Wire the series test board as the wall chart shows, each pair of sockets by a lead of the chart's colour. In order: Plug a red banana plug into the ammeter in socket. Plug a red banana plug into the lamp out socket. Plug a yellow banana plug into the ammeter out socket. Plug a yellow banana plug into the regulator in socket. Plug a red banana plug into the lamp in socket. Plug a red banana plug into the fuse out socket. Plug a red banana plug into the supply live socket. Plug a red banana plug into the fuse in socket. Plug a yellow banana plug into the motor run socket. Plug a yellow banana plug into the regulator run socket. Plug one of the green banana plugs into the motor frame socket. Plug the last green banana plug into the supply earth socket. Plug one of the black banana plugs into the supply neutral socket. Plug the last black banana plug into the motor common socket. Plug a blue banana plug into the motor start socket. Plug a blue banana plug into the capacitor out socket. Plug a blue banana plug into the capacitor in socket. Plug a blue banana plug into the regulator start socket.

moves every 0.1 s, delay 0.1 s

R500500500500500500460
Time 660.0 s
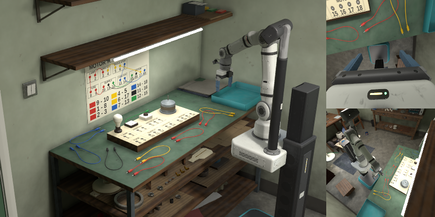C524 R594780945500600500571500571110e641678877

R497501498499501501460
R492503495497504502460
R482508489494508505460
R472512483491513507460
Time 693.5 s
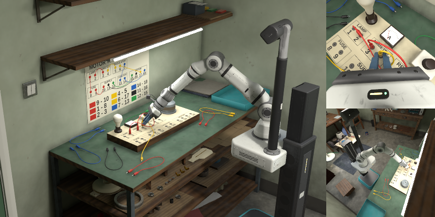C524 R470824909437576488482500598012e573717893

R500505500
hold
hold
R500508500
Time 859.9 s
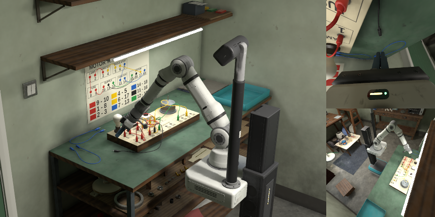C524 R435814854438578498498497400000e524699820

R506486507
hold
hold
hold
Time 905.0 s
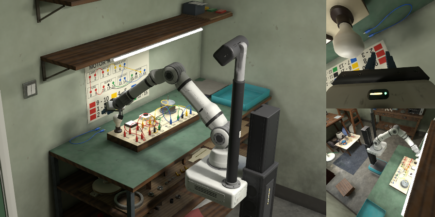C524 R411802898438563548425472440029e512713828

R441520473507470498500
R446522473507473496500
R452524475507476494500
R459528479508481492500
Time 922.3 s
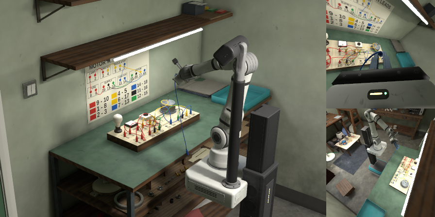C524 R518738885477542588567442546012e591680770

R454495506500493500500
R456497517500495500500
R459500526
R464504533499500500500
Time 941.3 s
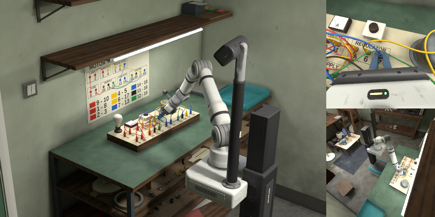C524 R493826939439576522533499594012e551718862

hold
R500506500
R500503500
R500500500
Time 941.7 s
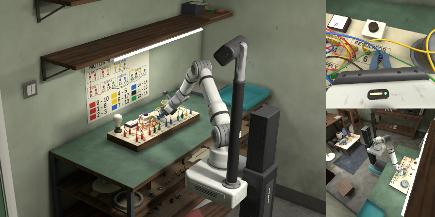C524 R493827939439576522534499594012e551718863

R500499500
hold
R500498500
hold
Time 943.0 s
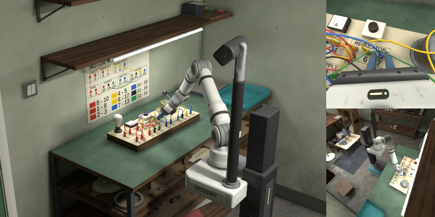C524 R493827939439576522534500594024e551718862

hold
R503497499
R506492498
R511484496
R515478494
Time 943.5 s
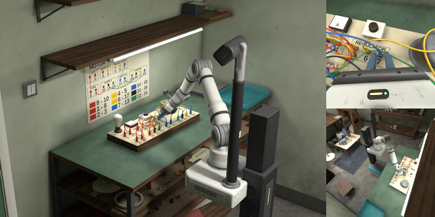C524 R495825939439576522534500594024e552717862

R520469491
R524462489500499500540
R526456485499499500540
R525454480499500500540
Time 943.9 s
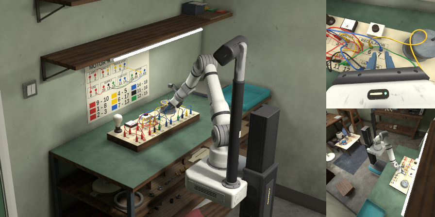C524 R503812935439576522533500594024e557708855

R524452472499500500540
R523452464499500500534
R523455458
R522459454
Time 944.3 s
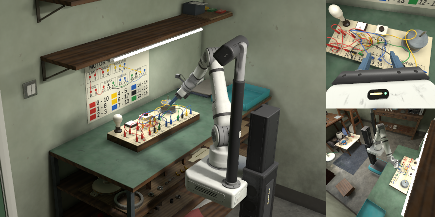C524 R514792923439576521534501594059e565694840

R520466457
R516473464500499499500
R511482476501499499500
R506489485
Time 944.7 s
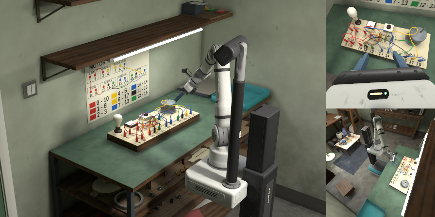C524 R521779907440577522533500594070e570683820

R503495493500500500500
R501498498
hold
hold
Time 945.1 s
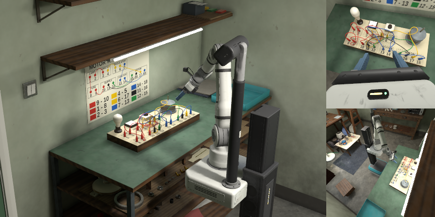C524 R523777904440577522533499594070e572682814

hold
hold
hold
hold
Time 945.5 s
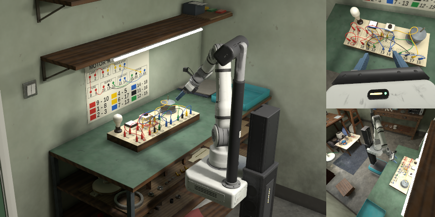C524 R523777904440577522533499594070e572682814

hold
hold
hold
hold
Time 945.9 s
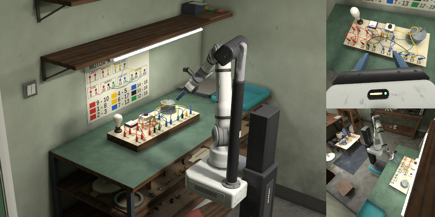C524 R523777904440577522533499594070e572682814

done
